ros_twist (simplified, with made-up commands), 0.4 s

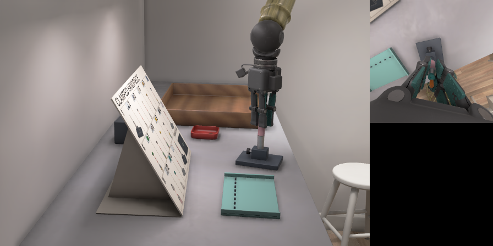R 589 -315 132, 0 -1 -100, -87 -48 1, 14. Camera 1080 919 497, -21 -94 -28, -98 21 2

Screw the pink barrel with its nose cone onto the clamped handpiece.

twist: {linear: {x: 0.001, y: 0.000, z: 0.000}, angular: {x: 0.00, y: -0.02, z: -1.77}}
gripper: {position: 0.009}
